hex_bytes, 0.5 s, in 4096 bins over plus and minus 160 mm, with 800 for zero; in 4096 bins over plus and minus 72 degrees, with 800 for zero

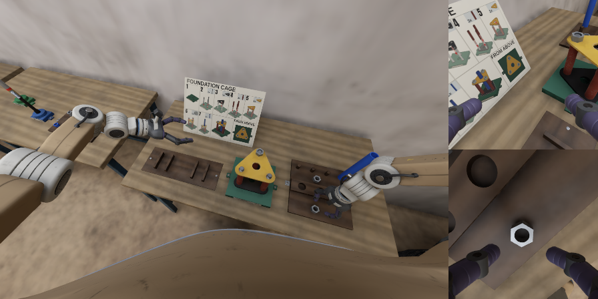R 401 704 174, 0 100 0, 44 0 -90, 46, tips 0 -31 146, 0 31 147. L -153 521 424, 80 50 32, 37 0 -93, 83, tips 0 50 146, 0 -50 146. Base. Head -5 57. Camera 774, 0 84 54, 100 0 0

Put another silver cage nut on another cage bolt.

8087E59FD800800800A348008008008008008007FD7FB80080080080057C800800800800800800800800800800800
